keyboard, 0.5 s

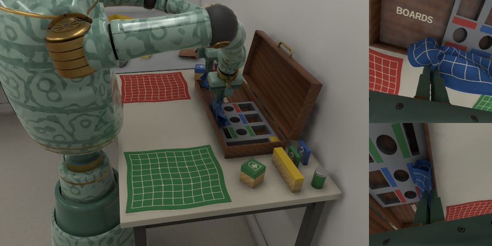R 132 602 1042, -9 94 33, -97 -1 -24, 3. L 103 583 1200, 1 100 1, 21 0 -98, 4. Base. Camera 1537, 1 56 83, 100 -1 0

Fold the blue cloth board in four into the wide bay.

R> a55 f25 s18 l1 x3 L> a57 f32 s16 z2
